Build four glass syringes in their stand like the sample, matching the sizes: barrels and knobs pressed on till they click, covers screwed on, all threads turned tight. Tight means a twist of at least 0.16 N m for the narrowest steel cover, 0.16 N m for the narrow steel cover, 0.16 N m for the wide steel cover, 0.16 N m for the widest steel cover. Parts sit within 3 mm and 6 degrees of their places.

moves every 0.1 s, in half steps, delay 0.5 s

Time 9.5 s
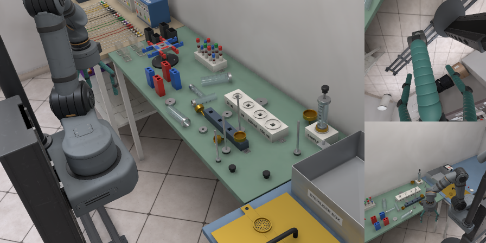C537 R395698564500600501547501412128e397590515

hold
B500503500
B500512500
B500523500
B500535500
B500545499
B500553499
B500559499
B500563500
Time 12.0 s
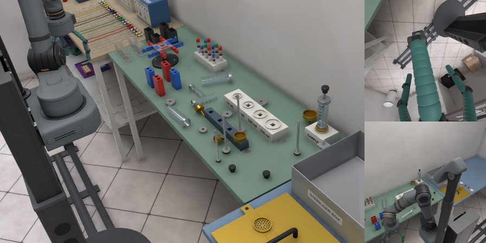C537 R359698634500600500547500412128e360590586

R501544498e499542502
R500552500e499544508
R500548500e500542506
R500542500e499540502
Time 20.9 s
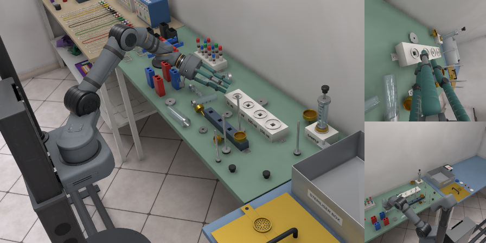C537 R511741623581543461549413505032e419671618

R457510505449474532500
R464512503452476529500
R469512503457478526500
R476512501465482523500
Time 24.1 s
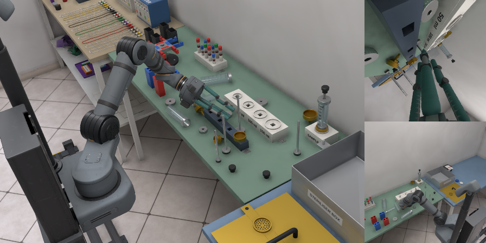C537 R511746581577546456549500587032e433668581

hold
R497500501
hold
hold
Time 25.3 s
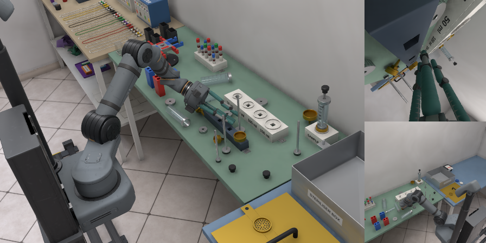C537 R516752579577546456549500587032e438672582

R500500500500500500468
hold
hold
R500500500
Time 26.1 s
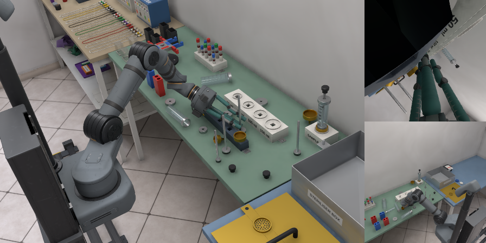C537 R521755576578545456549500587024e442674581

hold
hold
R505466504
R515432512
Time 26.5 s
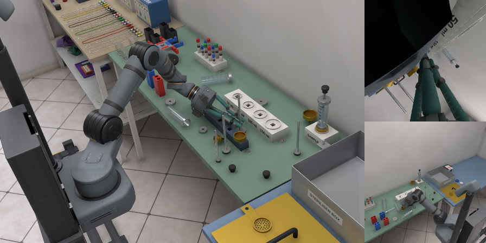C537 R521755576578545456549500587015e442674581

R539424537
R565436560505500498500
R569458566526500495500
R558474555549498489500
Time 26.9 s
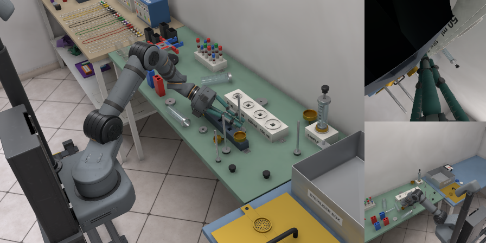C537 R521754576577545456549500587014e442672580

R546480546565498489500
R538488541569502493500
R536494540572506498500
R536496540572506502500
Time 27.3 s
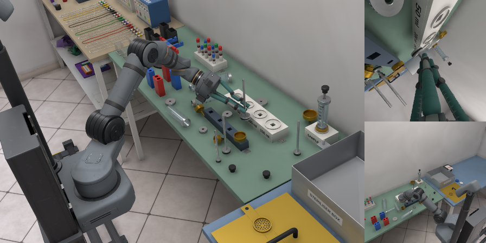C537 R529740584577547456550499587014e443670579

R534498539572506507500
R535500537571508511500
R534500539571510515500
R534502539570510519500
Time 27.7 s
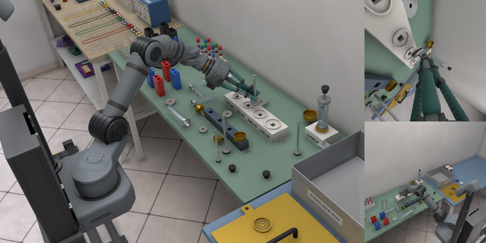C537 R539736595579557478550461577014e446665573

R532504538567510522500
R532506538563510525500
R530508533556510526500
R527510525548508525500
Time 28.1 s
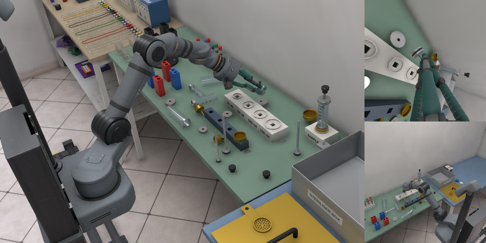C537 R547735604575565506557431545014e451661564

R523512524546506525500e568528441
R519518523547506529500e566544440
R520522527547508533500e567568438
R517526524546508537500e559582442
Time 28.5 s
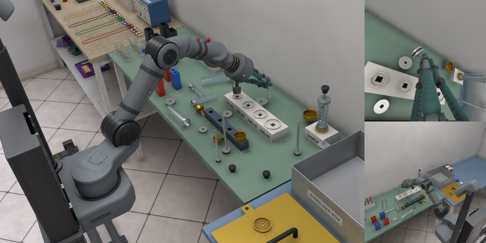C537 R554736613565568532571430505014e463660556

R510530519544506536500e551586451
R505534515537504532500
R502540507525502523500
R500534500516502515500
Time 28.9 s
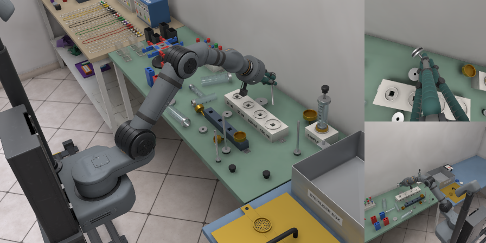C537 R559738618554567551583448479014e478666545

R499518497
hold
hold
hold
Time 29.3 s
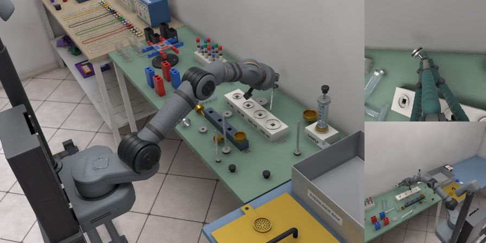C537 R562745623539561569592483464014e490686535

hold
R490502470
R481504443
R481502433497498501500
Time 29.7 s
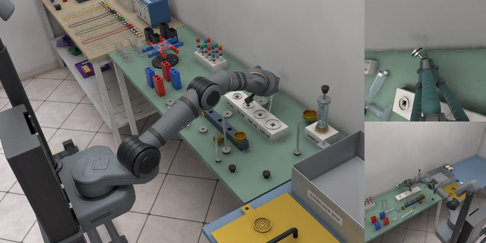C537 R562748623537560571592488463014e491688534

R481506443492498503500
R479522455482498508500
R480530458475500509500
R481530454474500511500
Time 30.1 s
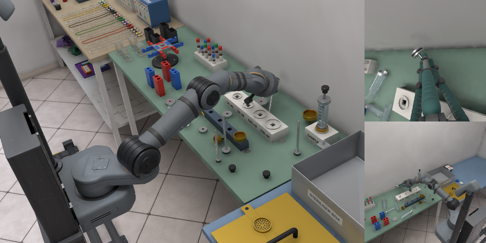C537 R560749619537560571592488462014e489687528

R482526452477500510500
R496516455485500505500
R508506464
R515502467
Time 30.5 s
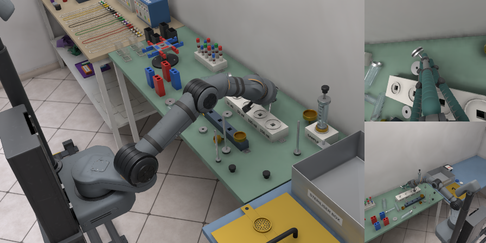C537 R557751608535565568592488464014e488682524

R516500470
R516498476
R518498481
R519498490
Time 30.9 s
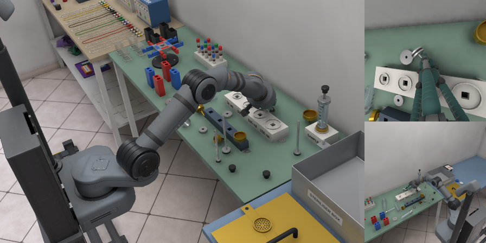C537 R555756599532576556593487466014e488676525

R518498498
R516498504
R514500508
R514500508
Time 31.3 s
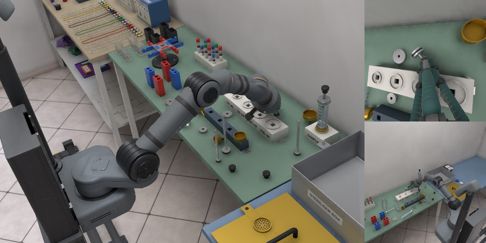C537 R559756592531577556593487466014e491677521

R514498508
R515498506
R515500506
R514500508
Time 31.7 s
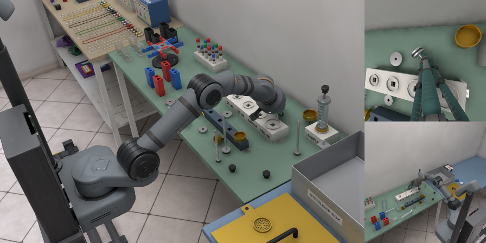C537 R563756592531577556593487466014e493679522

R514500508
R514498508
R517498507
R519500501
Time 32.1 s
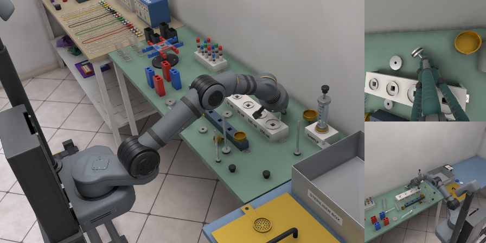C537 R566756593531577556593487466014e494681523

R521498495
R523498492
R523500492
R523500490501500498500
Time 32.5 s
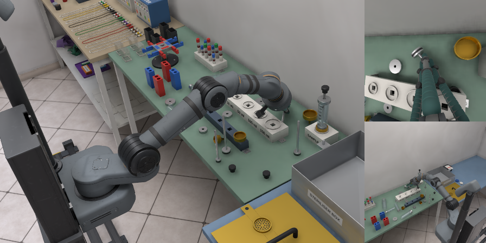C537 R569756595531577556593487466014e496684525

R527498487
R529498481
R528496483501496496500
R516484498510494491500
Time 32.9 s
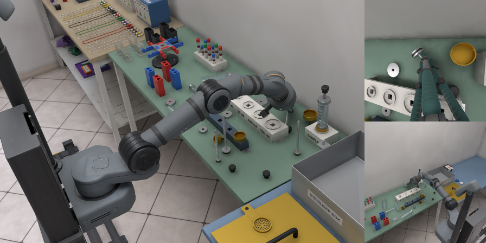C537 R573756595531577556593488465014e499689527

R503472510520496488500
R494478515517500494500
R495490507
hold
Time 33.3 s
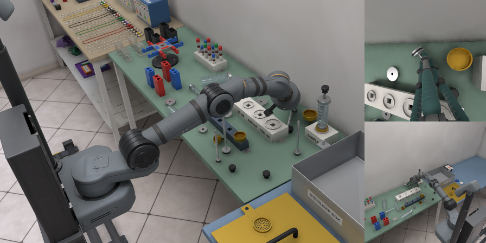C537 R577756594531576556592489463015e501693528

hold
R501464498
R499428504
R489402517500498500500
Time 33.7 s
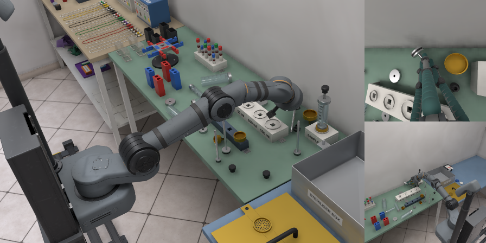C537 R579752595535568564592487464014e501692523

R479396537503498499500
R467400558503498499500
R458408576503496499500
R451420588503496497500
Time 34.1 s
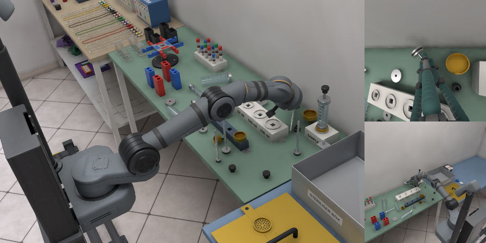C537 R579748595534568565592488464014e500689523

R448430595505496498500
R444446600
R440462603504498500500
R438484609505496498500
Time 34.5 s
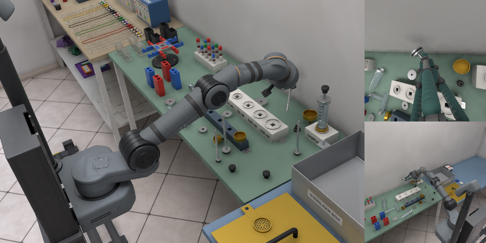C537 R574729602533567566593488465014e497682527

R439504607
R444534600503496497500
R448560594505496498500
R458584574
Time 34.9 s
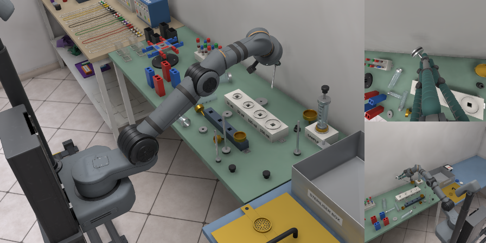C537 R562714622532565568594488467014e490678540

R469596552504496500500
R480598535
R490592520503498499500
R494580509503498499500
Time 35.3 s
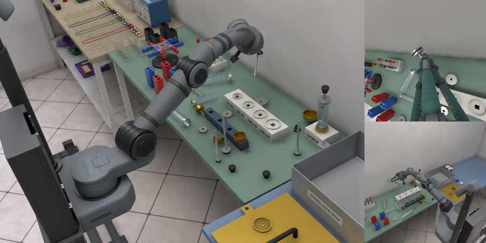C537 R548715644531563571594488470014e482678553

R497564501
R501536496
hold
R501498498
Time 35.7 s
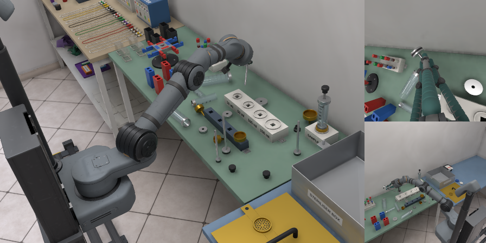C537 R540734657530561573595488471014e479686559

hold
R500500496
R495504479
R488508459
